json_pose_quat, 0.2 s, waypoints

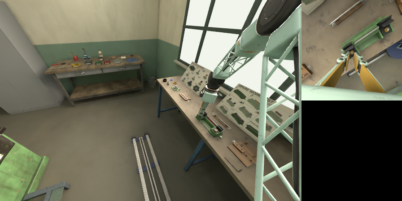R 826 172 77, 0 0 -100, -99 -10 0, 18. Base. Camera 54 253 728, 68 38 -63, 49 -87 0
{"arm": {"position": [0.826, 0.172, 0.077], "rotation": [0.001, -0.742, 0.671, -0.002], "gripper": 0.018}, "base": [0.000, 0.000, 0.000]}

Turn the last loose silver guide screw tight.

{"arm": {"position": [0.823, 0.171, 0.076], "rotation": [0.001, -0.840, 0.543, -0.002], "gripper": 0.022}}
